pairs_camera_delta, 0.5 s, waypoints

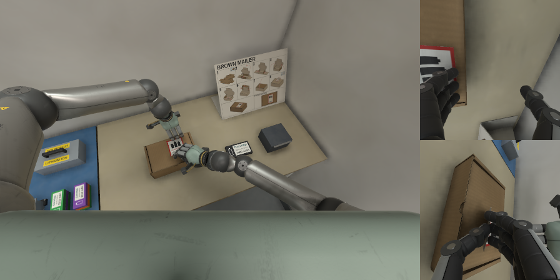R -134 63 763, -75 -6 66, -36 -80 -48, 0, tips 0 -7 144, 23 0 146, 0 4 147, -23 1 145. L -180 -68 847, 0 22 98, -38 -90 21, 99, tips 0 59 145, 23 -58 147, 0 -58 147, -23 -58 146. Base. Head 0 60. Camera 813, 0 -50 -87

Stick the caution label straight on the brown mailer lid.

R: position x=+0 y=+0 z=+0 thumb thumb_x=+0 thumb_y=+3 thumb_z=-2 index index_x=+0 index_y=+1 index_z=+0 middle middle_x=+0 middle_y=-4 middle_z=-2 ring ring_x=+0 ring_y=-1 ring_z=+0 | L: position x=+4 y=+4 z=+7 rotation rx=-2.7 ry=-5.8 rz=+3.4 grip=-1 thumb thumb_x=+0 thumb_y=+0 thumb_z=+0 index index_x=+0 index_y=-1 index_z=+0 middle middle_x=+0 middle_y=+0 middle_z=+0 ring ring_x=+0 ring_y=-1 ring_z=+1 | base forward=+0 left=+0 turn_left=+0.0
